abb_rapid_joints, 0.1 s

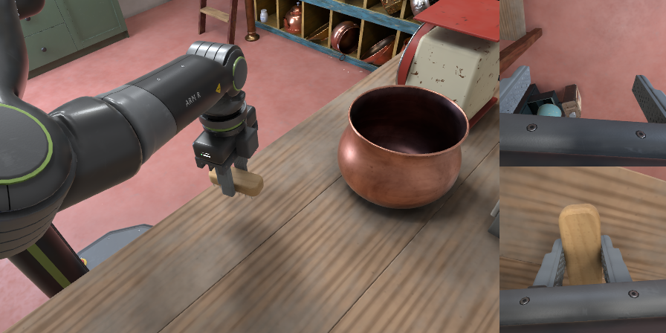R joints -33 62 126 51 -77 94, 224 -442 73, 0 0 -100, 94 34 0, 35. L joints 64 -24 48 -4 -109 32, 592 -104 211, 0 0 -100, 0 100 0, 110. Torso joints 852. Camera -11 -798 525, 43 56 -71, 73 -67 -9
T_ROB_R: MoveAbsJ [-33.4,62.3,126.2,51.4,-77.1,94.2], vmax, fine, tool0;
T_ROB_R: g_MoveTo 34.8;
T_ROB_L: MoveAbsJ [63.6,-23.6,48.4,-4.1,-108.8,32.2], vmax, fine, tool0;
T_ROB_L: g_MoveTo 110.0;
Set_torso [852.3];

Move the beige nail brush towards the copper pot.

T_ROB_R: MoveAbsJ [-34.3,66.3,127.8,53.7,-75.4,96.9], vmax, fine, tool0;
T_ROB_R: g_MoveTo 0.0;
T_ROB_L: MoveAbsJ [63.6,-23.6,48.5,-4.1,-108.9,32.2], vmax, fine, tool0;
